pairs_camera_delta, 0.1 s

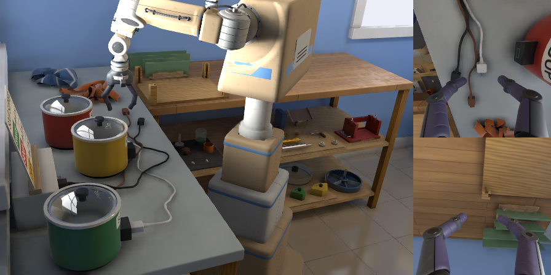R 10 -483 2125, -9 86 51, -91 14 -39, 58, tips 0 -37 146, 0 37 146. L -317 -115 1608, -9 87 49, -94 10 -34, 59, tips 0 38 146, 0 -37 147. Base. Camera 738, 6 -89 -45

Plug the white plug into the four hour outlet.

R: position x=+0 y=+0 z=+0 grip=+1 thumb thumb_x=+0 thumb_y=+0 thumb_z=+0 index index_x=+0 index_y=+0 index_z=+1 | L: position x=-1 y=+22 z=+11 rotation rx=-0.1 ry=+0.7 rz=-0.2 grip=-7 thumb thumb_x=+0 thumb_y=-5 thumb_z=+0 index index_x=+0 index_y=+5 index_z=+0 | base forward=+0 left=+0 turn_left=+0.0
